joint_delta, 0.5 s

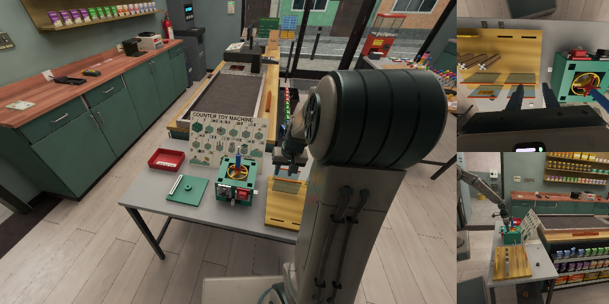R joints -9 12 -22 121 8 39 -10, 483 -76 205, 16 -2 -99, 13 99 0, 38. Torso joints 518. Base. Head -1 41. Camera 7 148 734, 75 -2 -66, -3 -100 0

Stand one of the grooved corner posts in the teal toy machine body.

R631564468476536541366500 E499500
